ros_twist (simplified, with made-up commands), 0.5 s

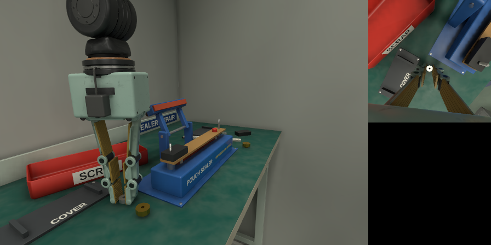R 716 176 26, 0 0 -100, -93 -38 0, 20. Camera 404 424 257, 52 -82 -23, -85 -53 -3

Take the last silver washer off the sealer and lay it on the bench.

twist: {linear: {x: -0.001, y: 0.001, z: 0.000}, angular: {x: 0.00, y: 0.00, z: 0.00}}
gripper: {position: 0.036}
